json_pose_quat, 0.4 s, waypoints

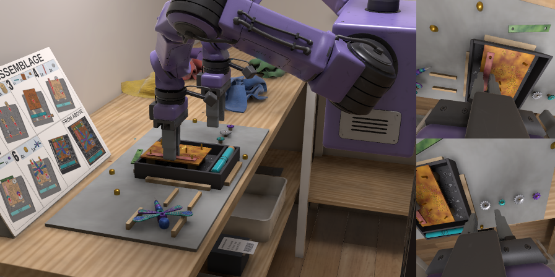R 421 -99 91, 0 0 -100, 1 -100 0, 41. L 472 78 64, 0 0 -100, 2 -100 0, 13. Base. Camera 11 1278 597, 28 -89 -36, -95 -30 1
{"right": {"position": [0.421, -0.099, 0.091], "rotation": [0.002, 1.000, 0.004, 0.000], "gripper": 0.041}, "left": {"position": [0.472, 0.078, 0.064], "rotation": [0.002, -1.000, -0.010, -0.001], "gripper": 0.013}, "base": [0.000, 0.000, 0.000]}

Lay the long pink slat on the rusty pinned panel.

{"right": {"position": [0.422, -0.100, 0.052]}, "left": {"gripper": 0.028}}
